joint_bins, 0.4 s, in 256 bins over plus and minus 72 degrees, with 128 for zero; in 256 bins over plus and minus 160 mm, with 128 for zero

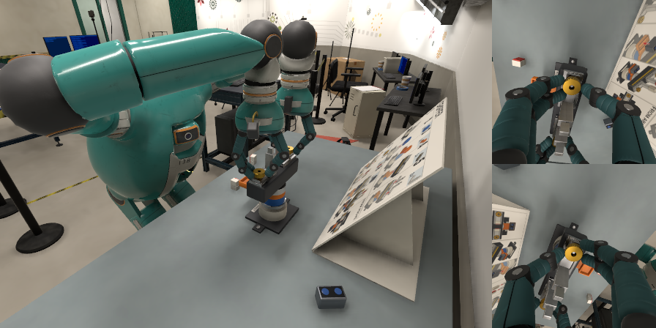R joints 128 74 -79 104 -68 96 42, 484 -200 169, 0 0 -100, -95 -30 0, 21, tips 0 -21 145, 12 16 146, -12 17 145. L joints 135 29 -80 69 -70 95 69, 510 -72 169, 0 0 -100, 100 -2 0, 21, tips 0 19 144, 12 -21 146, -12 -18 145. Torso joints 392. Base. Camera 652 -601 433, -38 78 -50, 90 43 -2

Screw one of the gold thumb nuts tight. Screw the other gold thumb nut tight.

124 127 133 128 127 130 87 40 128 129 128 128 128 128 128 129 128 130 129 124 129 131 126 169 41 128 128 128 128 129 127 128 128 128 128 128 128 128
